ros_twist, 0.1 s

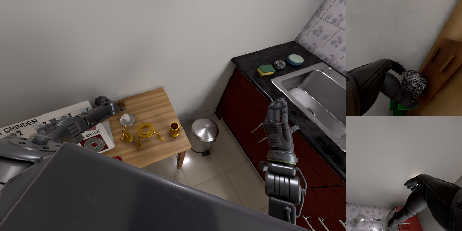R 429 -229 417, 88 -47 6, 41 82 40, 81, tips 13 -10 103, 18 89 104, 3 90 105, -11 90 102, -24 88 86. L 447 599 59, -15 53 -84, -73 -63 -26, 72, tips 12 3 104, 20 -82 105, 5 -82 105, -8 -34 55, -18 -33 50. Base. Head 19 59. Camera 116 23 779, 49 16 -86, 32 -95 0

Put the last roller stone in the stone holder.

right_twist: {linear: {x: 0.000, y: 0.000, z: 0.000}, angular: {x: 0.00, y: 0.00, z: 0.00}}
right_gripper: {position: 0.081}
right_thumb: {thumb_x: 0.000, thumb_y: 0.000, thumb_z: 0.000}
right_index: {index_x: 0.000, index_y: 0.000, index_z: 0.000}
right_middle: {middle_x: 0.000, middle_y: 0.000, middle_z: 0.000}
right_ring: {ring_x: 0.000, ring_y: 0.000, ring_z: 0.000}
right_little: {little_x: 0.000, little_y: 0.000, little_z: 0.000}
left_twist: {linear: {x: 0.003, y: -0.004, z: -0.017}, angular: {x: 0.00, y: 0.00, z: 0.00}}
left_gripper: {position: 0.072}
left_thumb: {thumb_x: 0.000, thumb_y: 0.000, thumb_z: 0.000}
left_index: {index_x: 0.000, index_y: 0.000, index_z: 0.000}
left_middle: {middle_x: 0.000, middle_y: 0.000, middle_z: 0.000}
left_ring: {ring_x: 0.000, ring_y: 0.000, ring_z: 0.000}
left_little: {little_x: 0.000, little_y: 0.000, little_z: 0.000}
cmd_vel: {linear: {x: 0.000, y: 0.000}, angular: {z: 0.00}}
head: {pan: 0.00, tilt: 0.00}
